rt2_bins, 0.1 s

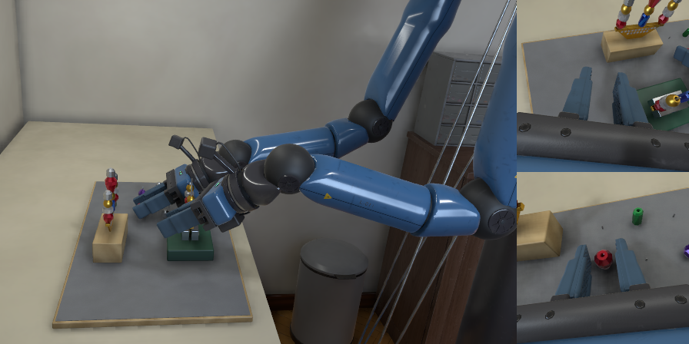R 679 -37 37, 84 17 -51, 20 -98 0, 32. L 581 186 121, 79 -20 -58, -24 -97 0, 28. Camera 474 943 514, -3 -93 -36, -100 0 9

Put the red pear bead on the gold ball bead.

0 128 128 128 128 128 128 255 128 128 128 128 128 128 178
